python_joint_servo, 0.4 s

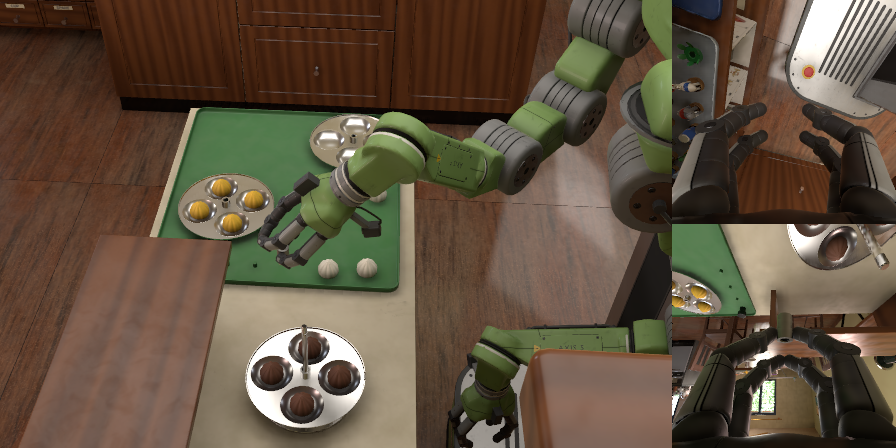R joints -51 31 45 54 109 120 84, 575 213 1054, 67 3 -74, -6 100 0, 13, tips 18 -13 147, 18 16 146, -18 6 146, -18 -6 146. L joints -4 -40 13 100 26 -87 50, 213 188 560, 0 0 -100, -94 -34 0, 39, tips 18 27 147, 18 -27 147, -18 -27 147, -18 27 147. Torso joints 643. Base. Camera 397 997 1889, 8 -70 -71, -99 -12 1
right.servo_j([-0.888, 0.536, 0.779, 0.942, 1.905, 2.091, 1.471])
right.gripper.move(0.013)
right.move_thumb(0.018, -0.013, 0.147)
right.move_index(0.018, 0.016, 0.146)
right.move_middle(-0.018, 0.006, 0.146)
right.move_ring(-0.018, -0.006, 0.146)
left.servo_j([-0.078, -0.692, 0.231, 1.743, 0.446, -1.525, 0.868])
left.gripper.move(0.039)
left.move_thumb(0.018, 0.027, 0.147)
left.move_index(0.018, -0.027, 0.147)
left.move_middle(-0.018, -0.027, 0.147)
left.move_ring(-0.018, 0.027, 0.147)
torso.move(0.643)
base.move(0.000, 0.000, 0.000)

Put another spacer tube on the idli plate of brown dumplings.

right.servo_j([-1.026, 0.716, 0.616, 0.812, 1.876, 2.032, 1.659])
right.gripper.move(0.000)
right.move_thumb(0.018, -0.006, 0.144)
right.move_index(0.018, 0.006, 0.142)
right.move_middle(-0.018, -0.001, 0.142)
right.move_ring(-0.018, 0.002, 0.142)
left.servo_j([-0.080, -0.692, 0.232, 1.744, 0.446, -1.526, 0.871])
left.move_thumb(0.018, 0.028, 0.147)
left.move_index(0.018, -0.028, 0.147)
left.move_middle(-0.018, -0.028, 0.147)
left.move_ring(-0.018, 0.028, 0.147)
